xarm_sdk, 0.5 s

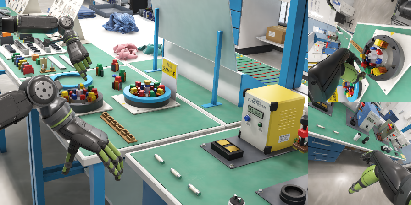R 381 -400 193, 1 0 -100, 99 -16 1, 96, tips 15 -12 123, 21 106 124, 4 106 125, -13 107 122, -28 104 102. L 404 483 115, 42 -1 -91, 0 100 -1, 15, tips 15 -26 124, 15 -68 125, 7 -44 66, -10 -41 58, -22 -41 53. Base. Camera 335 -1310 733, 18 91 -38, 98 -18 3
right.set_servo_cartesian([380.6, -400.0, 192.7, 179.7, -0.3, 81.0])
right.set_gripper_position(850)
right.move_thumb(15.0, -12.0, 123.1)
right.move_index(21.1, 105.6, 124.2)
right.move_middle(4.0, 106.2, 125.3)
right.move_ring(-12.5, 106.7, 121.6)
right.move_little(-28.1, 104.4, 102.2)
left.set_servo_cartesian([403.7, 483.0, 115.4, -179.5, 24.8, -179.6])
left.set_gripper_position(128)
left.move_thumb(14.7, -26.3, 124.0)
left.move_index(15.2, -68.0, 125.2)
left.move_middle(6.9, -43.7, 65.6)
left.move_ring(-10.2, -41.2, 58.1)
left.move_little(-21.9, -40.8, 52.8)
base.move(0.0, 0.0, 0.0)

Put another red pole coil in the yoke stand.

right.set_servo_cartesian([380.6, -400.4, 192.6, 179.7, -0.3, 81.0])
left.set_servo_cartesian([437.8, 424.0, 141.7, -179.4, 17.5, -144.3])
left.set_gripper_position(138)
left.move_thumb(14.7, -25.5, 124.0)
left.move_index(15.2, -69.0, 125.2)
left.move_middle(6.7, -42.8, 72.0)
left.move_ring(-10.2, -40.2, 65.0)
left.move_little(-21.5, -39.8, 58.2)
